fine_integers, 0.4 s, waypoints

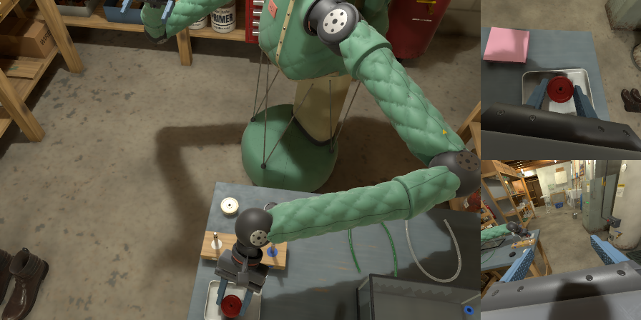R 622 3 1128, 63 76 -17, 77 -64 4, 110. L 740 758 845, 50 39 -78, 62 -79 0, 49. Camera 822 957 1742, -27 -51 -82, -88 47 0
62181,263,112844,-18583,-9194,-15969,11000,73979,75822,84490,-26175,-8989,-9287,4896

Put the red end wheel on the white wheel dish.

62150,182,112867,-18575,-9200,-15973,11000,73892,75779,84172,-26215,-8869,-9345,6095
